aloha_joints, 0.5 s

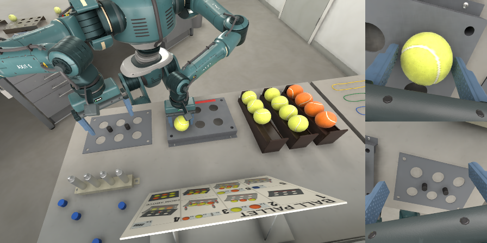R joints 104 70 -92 114 99 -98 45, 399 -318 239, 0 0 -100, 0 -100 0, 110. L joints 81 -1 -100 82 83 -79 57, 406 -86 56, -1 -1 -100, -46 -89 1, 73. Torso joints 399. Base. Camera 791 -307 626, -53 31 -79, 57 82 -6
[1.421, -0.014, -1.748, 1.424, 1.453, -1.373, 0.990, 0.67, 1.813, 1.214, -1.613, 1.982, 1.723, -1.706, 0.777, 1.00, 0.399, 0.000, 0.000, 0.000]

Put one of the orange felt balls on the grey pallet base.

[1.494, 0.034, -1.678, 1.495, 1.509, -1.451, 0.995, 0.67, 1.813, 1.213, -1.613, 1.982, 1.723, -1.706, 0.778, 1.00, 0.399, 0.000, 0.000, 0.000]
